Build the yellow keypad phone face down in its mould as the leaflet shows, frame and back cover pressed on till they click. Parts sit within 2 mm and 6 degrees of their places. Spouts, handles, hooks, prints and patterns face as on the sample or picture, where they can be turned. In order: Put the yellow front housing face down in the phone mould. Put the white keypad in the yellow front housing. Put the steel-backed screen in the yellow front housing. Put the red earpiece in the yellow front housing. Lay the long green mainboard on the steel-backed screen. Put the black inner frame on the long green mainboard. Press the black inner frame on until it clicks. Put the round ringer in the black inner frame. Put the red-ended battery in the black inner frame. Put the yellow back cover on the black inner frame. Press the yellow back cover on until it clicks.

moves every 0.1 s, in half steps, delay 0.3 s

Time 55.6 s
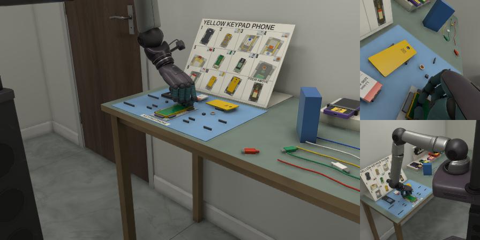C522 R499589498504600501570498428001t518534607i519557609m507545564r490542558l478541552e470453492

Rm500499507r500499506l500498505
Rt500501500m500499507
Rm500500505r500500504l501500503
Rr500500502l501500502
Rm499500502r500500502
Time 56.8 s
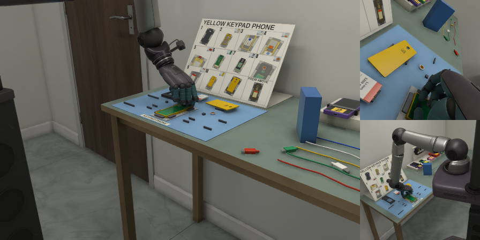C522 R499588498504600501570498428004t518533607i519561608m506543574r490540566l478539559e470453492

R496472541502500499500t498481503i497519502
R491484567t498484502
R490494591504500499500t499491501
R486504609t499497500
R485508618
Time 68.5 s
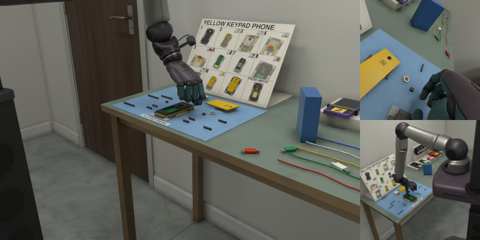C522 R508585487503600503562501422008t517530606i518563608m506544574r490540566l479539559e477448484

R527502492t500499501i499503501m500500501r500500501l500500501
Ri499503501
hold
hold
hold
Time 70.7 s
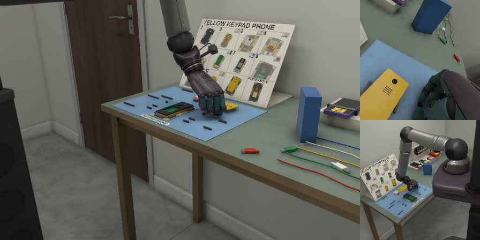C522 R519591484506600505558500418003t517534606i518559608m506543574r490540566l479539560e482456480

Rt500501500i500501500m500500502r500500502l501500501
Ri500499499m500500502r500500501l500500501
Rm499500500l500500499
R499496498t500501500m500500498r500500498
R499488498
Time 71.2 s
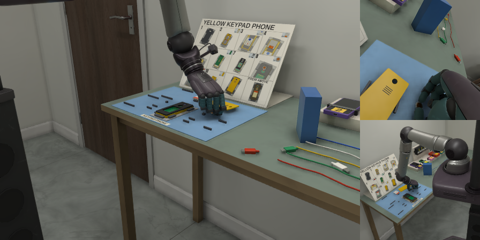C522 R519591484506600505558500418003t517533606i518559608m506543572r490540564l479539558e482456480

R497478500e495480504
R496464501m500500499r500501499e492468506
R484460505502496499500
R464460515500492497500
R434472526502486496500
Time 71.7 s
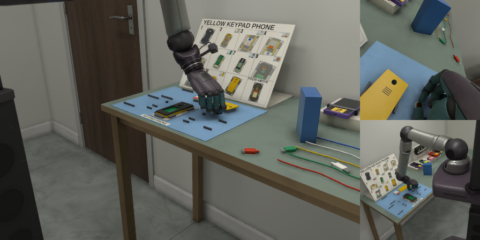C522 R519589484506600505557501418002t517533606i518559607m507543571r490540563l479539557e481454481

R405484540504482495500
R394496546504482495500
R399504542504482495500
R424512533503486498500
R453518518502490499500
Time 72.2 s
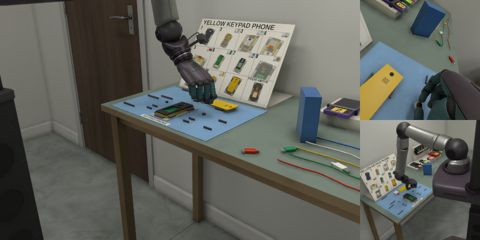C522 R508583490508599507564500423002t517533606i518559607m506543570r490541563l479539557e472447489

R478520507
R491518502
hold
hold
R500502497502500499500
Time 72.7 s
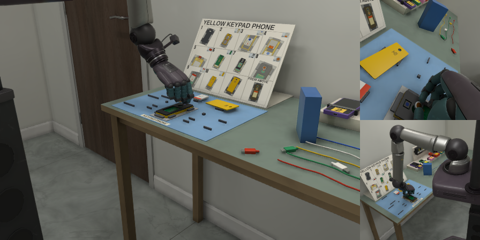C522 R496586495509599509570500428002t517533606i518559607m506543570r490541563l479539557e465449494

hold
R500500497
hold
hold
R500498497501500504500
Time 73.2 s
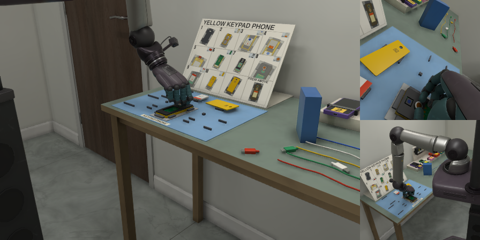C522 R496587495510599509570500429002t517533606i518559607m506543570r490541563l479539557e465450495

R500500497502500509500
R500500497501500512500
R500500497501500512500
R500500500502500509500
Ri500499500
R499500498
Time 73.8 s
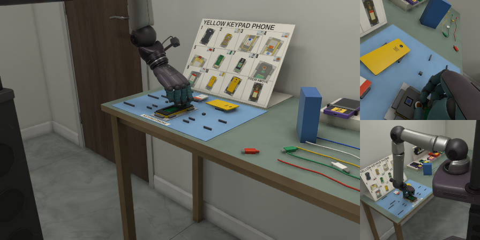C522 R495588495505599510570503429002t517533606i518559607m506543570r490541563l479539557e468449492

R500500497t500499500i500501500
Rt500497501i500503500
Rt500497500
Rt500499500m500500502r500500502l500500501
Rm500500503l500500502
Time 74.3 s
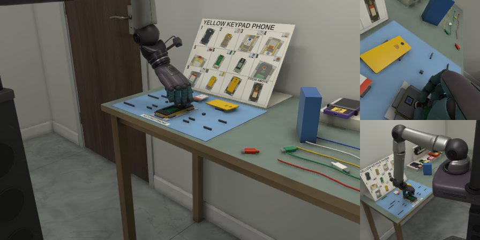C522 R495588495502599510570506429003t517533606i518559608m506543570r490541563l479539557e469449492

Ri499501500
Rm500500502r500499502
Rl500500501
hold
hold
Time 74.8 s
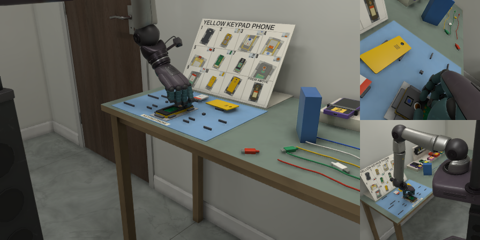C522 R495588495502599510570506429006t517531607i518562608m506543574r491540566l478539559e469449491

R499496498
R500490500
R502482503
R507476510t500494500i500506500
R520476525499500498500t499491501i499509500
R535482546496500498500
R553490573495500496500t499496500
R565498588495500496500t500499499
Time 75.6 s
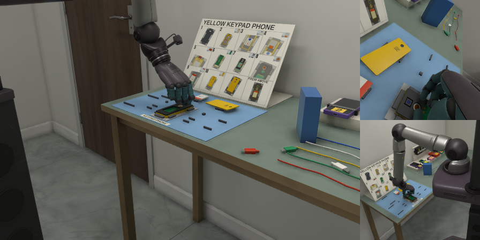C522 R496585496502599510570506429012t517528607i518566608m506543574r491540566l478539559e470446491

R568502592
R563502582496500498500
R547502565
R533500543498498497500e495536506
R517500522e493522508
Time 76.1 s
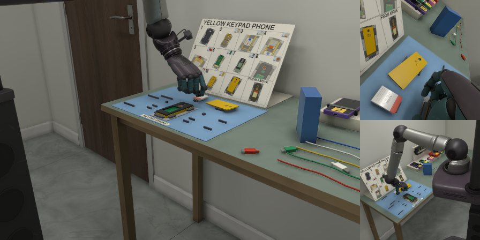C522 R508584512504600507570502428020t517522606i517571608m506543574r491540566l478539559e473454489

Re494508505
hold
hold
hold
hold
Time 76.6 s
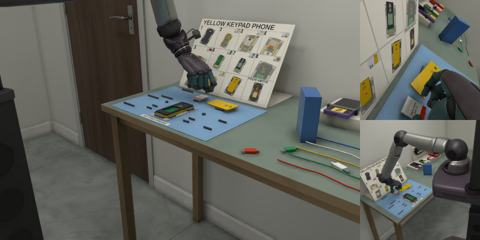C522 R514584519505600505570500429020t517522606i517571608m506543574r491540566l478539559e472458490

R500512500
R500522500500502500500
R500530500
R499526498
R499516498
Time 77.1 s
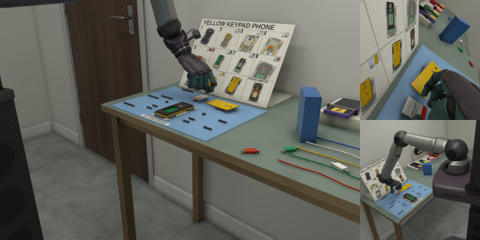C522 R514586519505600506570500429020t517522606i517571608m506543574r491540566l478539559e472460490

R499510498
hold
hold
hold
Rt501505500i501495500
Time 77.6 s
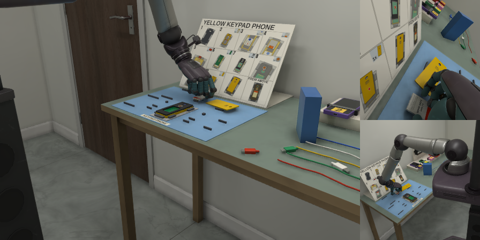C522 R514590520505600505570500428020t517522606i517571608m506543574r491540566l478539559e472464490

hold
Ri500495500
Rt500498500i500499500
Rt499499499i500498499m500500499r500500499l501500499
Rt500501499m500500498r500501498l501500498
Ri500498499m500500497
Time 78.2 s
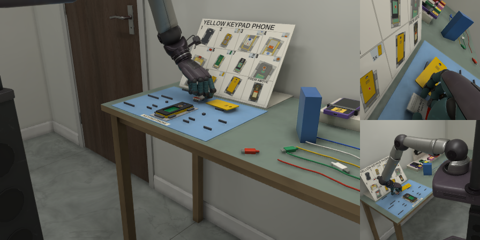C522 R514590520506600505570500428015t517525607i517568608m506543574r491540566l478539559e472464490

Rr499501498
Rl500500499
Rm500500499
Rr500500499
R500496497
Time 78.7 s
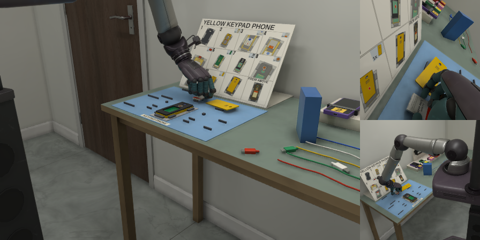C522 R514590520505600505570500428016t517525606i517567608m507543571r490541563l479540557e472464490

R500490497
R500480497
R499468498500498500500
R498462497500490500500
R494464492500480500500
R489472486500464500500
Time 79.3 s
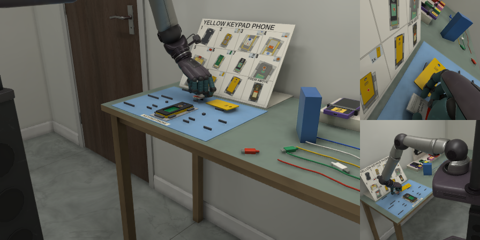C522 R514587519505600505570500429016t517525606i517567608m507543570r490541563l479539557e472461490

R484484479500446500500e480444510
R480492475500432500500e469448519
R478496471500422500500e457452526
R478498471500420500500e455466527
R478498471500424500500e458476525
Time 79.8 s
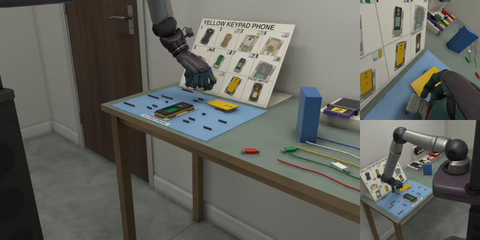C522 R512582517504600506584500446016t517525606i517567608m507543570r490541563l479539557e471453490

R478500471500428500500e480484510
R478500471500430500500
R478502471500428503500
R478500471501424502500
R478498474501420502500
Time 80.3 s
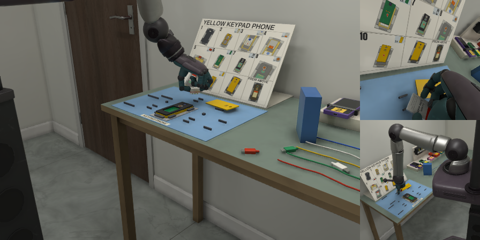C522 R507582511500600507600499503016t517525606i517567608m507543570r490541563l479539557e464445495

R475498474503416500500
R476498475503414500500
R476498473503414500500
R478496474503414500500
R478498471503416500500
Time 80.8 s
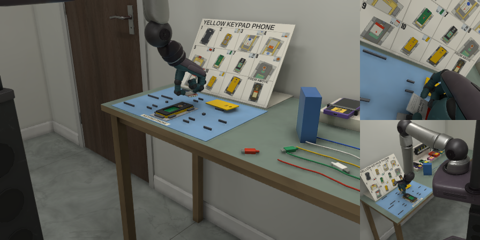C522 R503582506496600506586501551016t517525606i517567608m507543570r490541563l479539557e477443483

R476498473503416500500
R479498473501416502500
R480496475501416502500e544510406
R482496473502418499500e526508439
R482498473502418499500e506506488
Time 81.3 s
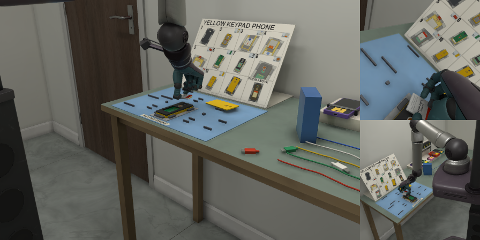C522 R497582500492600503541501591016t517525606i517567608m507543570r490541563l479539557e492444464

R478500471502416499500
R475500471498414501500
R474500470498416501500
R475500471498418501500
R478502474498428501500
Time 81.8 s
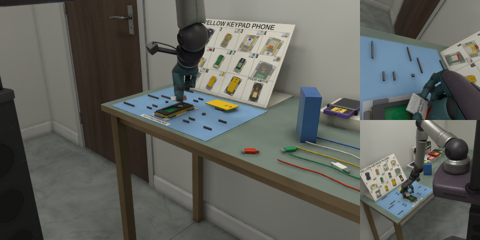C522 R493582494492600498477500597015t517525606i517567608m507543570r490541563l479539557e495445456

R481508479498440501500
R488516484498460501500
R493522490500476500500
R496522495
R497518500e505518496
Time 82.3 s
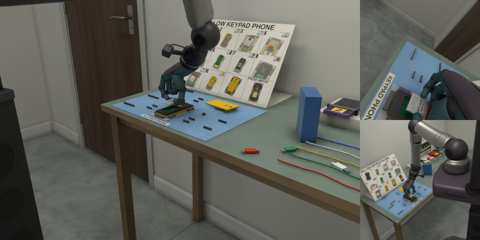C522 R489583489493600493434501575015t517525606i517567608m507543570r490541563l479539557e490448468

hold
hold
hold
hold
R500500500498500504500
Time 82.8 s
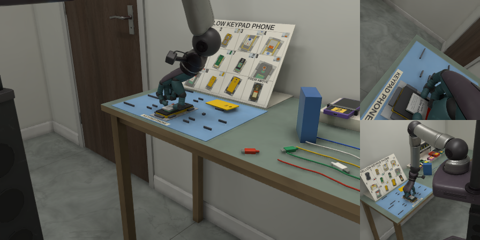C522 R488587489494600493430501572015t517525606i517567608m507543570r490541563l479539557e491451468

R500500500495500506500
R500502500
R499504498
R499504498498500501500
R499504498t499501500
Rt499500500i500499500
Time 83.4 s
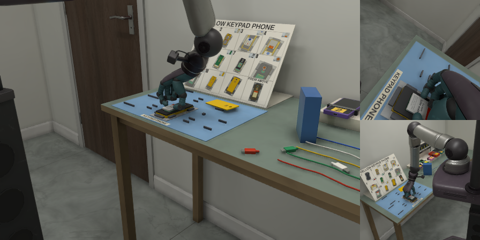C522 R488587489491599491430500572015t517525606i517567608m507543570r490541563l479539557e490452469

Rt500499500i500501500
Rt500497500i500503500
Rt500498500
Rm500500501r500500501l500500501
R499498498m500500502r500500502l500500502
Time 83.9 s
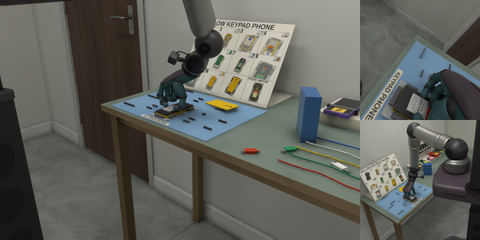C522 R488588489491599490430500572016t517524607i517567608m507543570r490541563l479539557e490453469

R499492498t500501500m500500503
R499488498t500505500i500495500m500500503r500499502l500500502
R499486498
R497490500502500499500t500504500i500495500r500500501
R500494500506500495500t500502500i500496500
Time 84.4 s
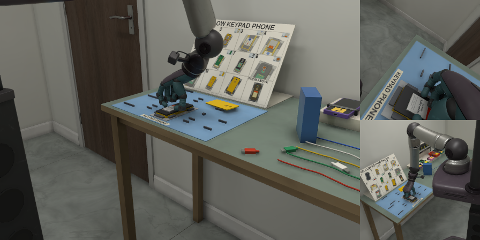C522 R488587489491599490430500572017t517524607i517569608m507543573r490540565l478539559e490453469

R501498502511500489500t500502500
R501500502515500486500t500502500i500498500
R501502502516500485500t500503500
Rt500500499i500498499m500500499l501500499
Rt500500499m500500498r500500498l501500498
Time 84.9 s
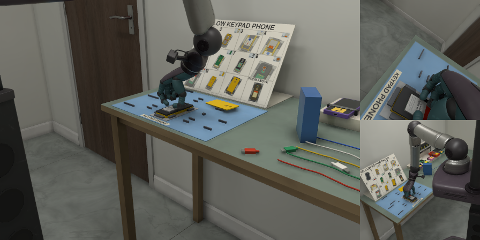C522 R489586489494600494430500572009t517529607i518563608m507543574r490540566l478539560e491451468

Rm500501500r500499500l501500500
Rt500501500m500500499r500500499l500500499
Rt501501500i500499500r500501499l500500499
Rm500500498r500501498l500500498
Rt500501500i500501500m500500502r500500502l500500501
R500502500r500500502
R500506500500500497500r500500502
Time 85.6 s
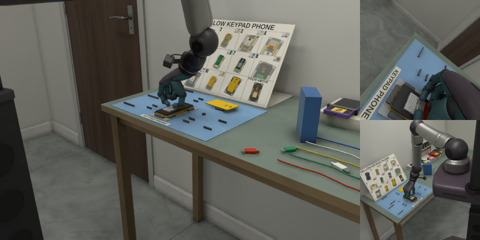C522 R489587490499600500431499572006t517531606i518561607m507543572r490541564l479540558e493450464

R498508501l500500501
R497510500
R499512498500500500500i500500501
R499514498t500500501
R499514498
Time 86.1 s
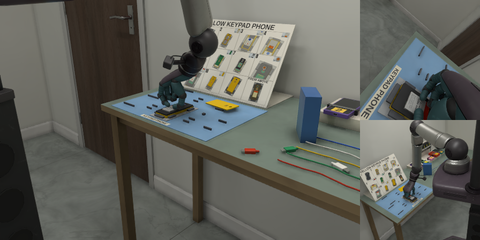C522 R489588490500600500430500572006t517532606i518562607m507543574r490540566l478539559e493450464

hold
Ri499501502
R499508498
R500500497i499502503
R500490497
R500482497
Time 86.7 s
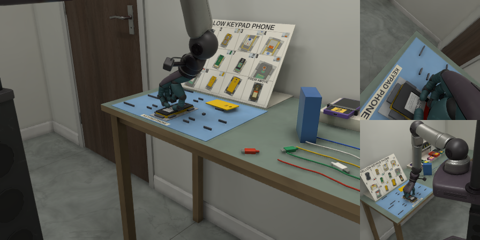C522 R489589490500600501430499572005t517532606i518561606m507543574r490540566l478539560e493452464

R499480498
R499484498i500500499
Ri500499499
Ri500499499
hold
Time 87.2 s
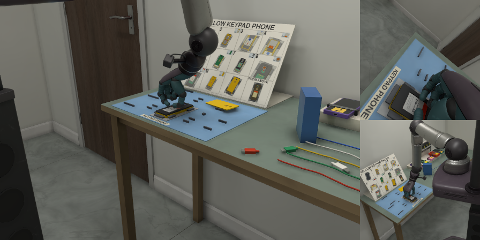C522 R489586490500600500430500572006t517532607i518563609m507543574r490540566l478539560e492449464

R499498498
hold
R499496498
R500492500
R500486500500504500500
R504482502500508500500t500494500i500506500e503486490
R512484503500522500500t499484502i498517501e509486478
R525488506500536500500t498485503i497516502e514488466
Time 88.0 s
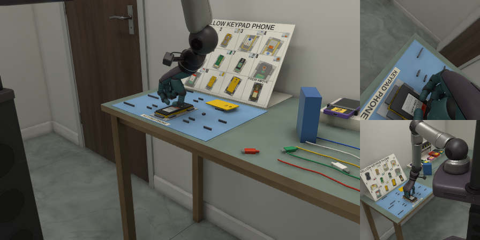C522 R489585490500600500430500572006t517532607i518562608m507543574r490540566l478539560e492448464

R539494511503554500500t498489501i498510501
R551500514503566500500t499495500
R555502516503574500500i500501500
R558504516503578500500
R559504518502580499500
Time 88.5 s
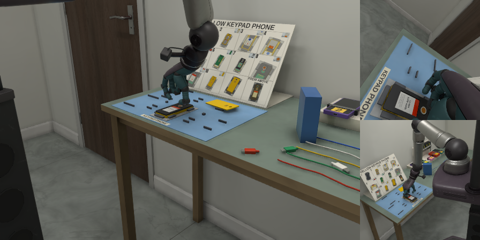C522 R493583491500600500445500583030t516516609i515579610m507543574r490540566l478539560e494445459

R559504518503582498500
R558504516502580499500
R555504516502580499500
R558504516502580499500
R559504518502582496500
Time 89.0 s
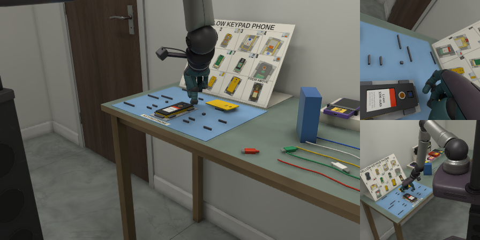C522 R507584495501600502503498600033t516514609i515580610m507543574r490540566l478539560e500448444

R561504516502582496500
R559504518501580494500
R556502517501574494500
R548502516499566496500
R538500514500550497500
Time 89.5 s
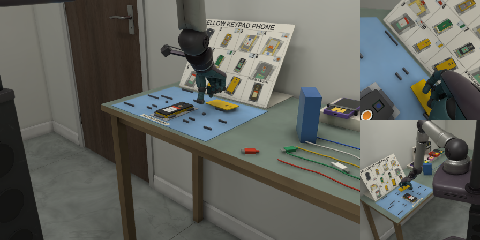C522 R519585499502600502558497582033t516514609i515580610m507543574r490540566l478539560e495448458

R527498509500534497500
R515496506500520497500
hold
R500498500
hold
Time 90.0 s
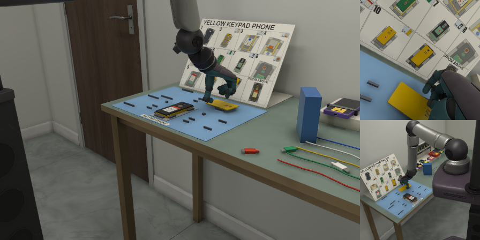C522 R527586501504600501585496553033t516514609i515580610m507543574r490540566l478539560e488449472

hold
R499510498
R500520497
R500526497
R500522497
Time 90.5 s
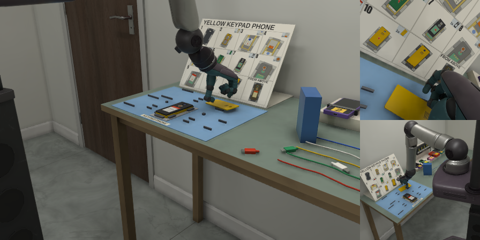C522 R528586502505600501586496551033t516514609i515580610m507543574r490540566l478539560e487450473

R500518497
R500516497
hold
R500506500
hold
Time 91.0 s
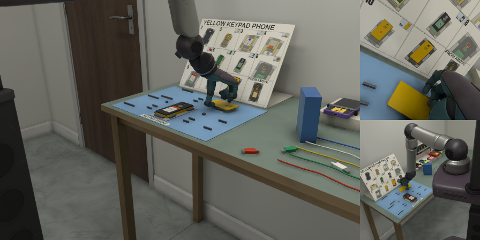C522 R528590501505600501586496551033t516514609i515580610m507543574r490540566l478539560e487455473

Rt501505499i501495498
hold
Rt501505499i500501500
Rt500500501i500501500
Rt500502500i500497499m500500498r500500498l501500498
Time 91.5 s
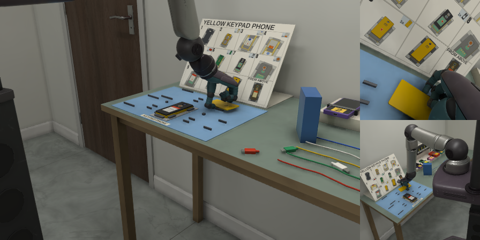C522 R528591502504600501586496551029t516516607i516577609m507543574r490540566l478539560e487455473

Ri500495499m500500497r500500497
Rt501503499i501494498m500500497r500500497l501500497
Rm500500497r500500497
Ri501496498m500500497r500500497l500500498
Rt500503500m500500497r500500497l500500498
Rm500500497r500500497l500500498
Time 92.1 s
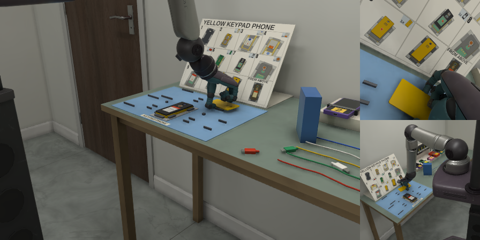C522 R528592502505600501586496551027t516518607i516577608m507543571r490540563l479539556e487455473

hold
Rm500500497r500501498l500501498
R499496498
R499488498
R499474498m500501499r499501499l500501499
R496456498502498499500
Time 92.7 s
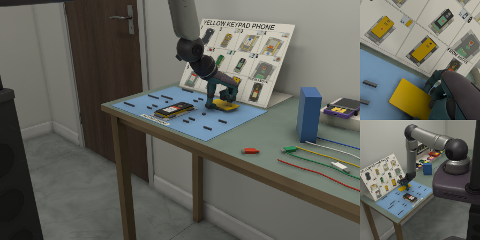C522 R528592502504600501586496551027t516518607i516577607m507543566r490540559l479540554e487455473

R492448496502490499500
R484452495500478500500t500504499i500496500
R473464491501460502500
R459480486500442503500
R447490483501426504500
